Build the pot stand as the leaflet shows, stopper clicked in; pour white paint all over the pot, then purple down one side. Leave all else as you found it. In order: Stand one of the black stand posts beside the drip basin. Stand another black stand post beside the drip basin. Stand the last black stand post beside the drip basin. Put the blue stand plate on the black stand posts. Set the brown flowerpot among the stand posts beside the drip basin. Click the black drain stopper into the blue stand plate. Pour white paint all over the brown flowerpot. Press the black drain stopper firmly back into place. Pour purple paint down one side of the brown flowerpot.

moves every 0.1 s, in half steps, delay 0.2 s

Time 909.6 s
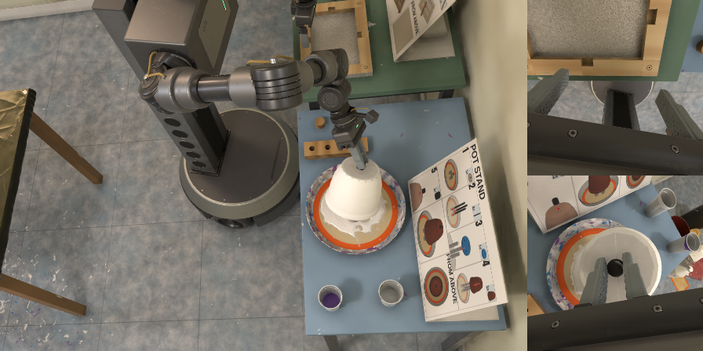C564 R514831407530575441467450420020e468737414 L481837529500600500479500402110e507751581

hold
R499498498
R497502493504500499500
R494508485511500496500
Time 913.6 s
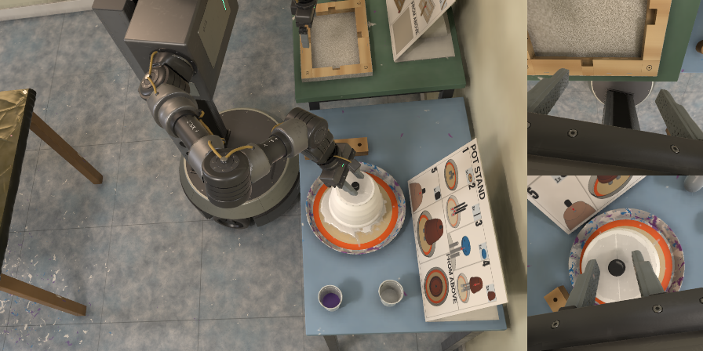C564 R510835395547586480461500408045e437751369 L481837528500600500479500402110e507751581

R468496409493512488506
R462512399490514485500
R461520397490514485507
R460530402490512485500
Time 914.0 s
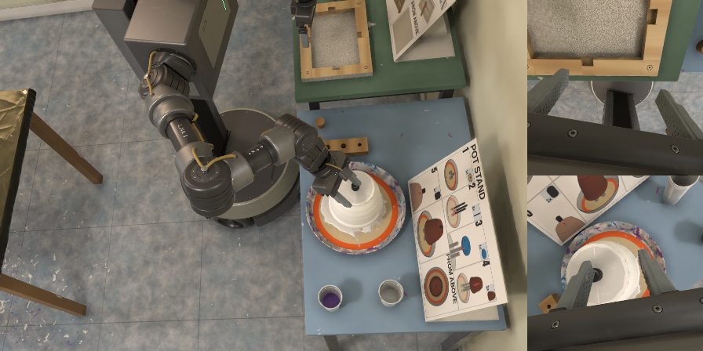C564 R504832381551582474455499411057e423756360 L481837529500600500479500402110e507751581

R463538403490512485506
R464546405490514485500
R465546406491514484506e414568479
R463546407491512484500
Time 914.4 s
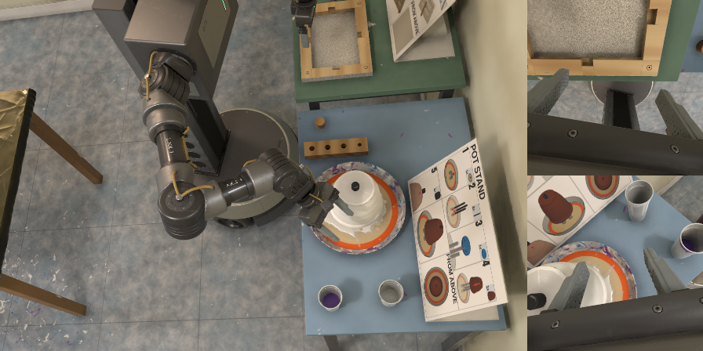C564 R497838361557574463447498415070e406767353 L481837529500600500479500402110e507751581

R462546405490512485506
R465544406489512483500
R465542413491512484503
R471534428492510486500
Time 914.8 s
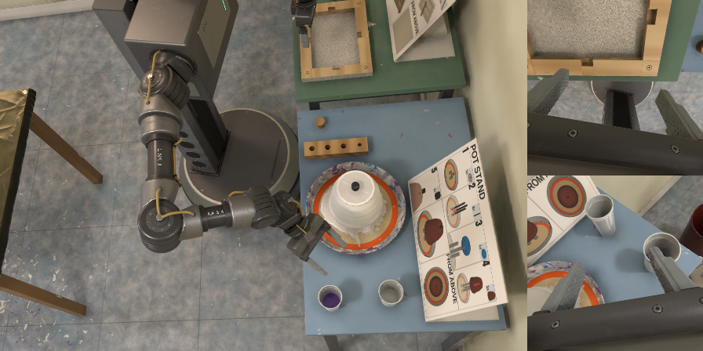C564 R490848342560565453440499420082e391778351 L481837528500600500479500402110e507751581

R480522450494506490500
R490512474
R496504491499502498500
hold
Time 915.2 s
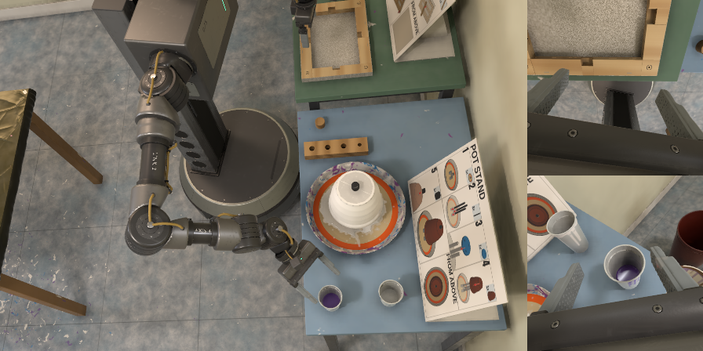C564 R484854328562558447435500424085e385781351 L481837528500600500479500402110e507751581

hold
hold
hold
R507522497
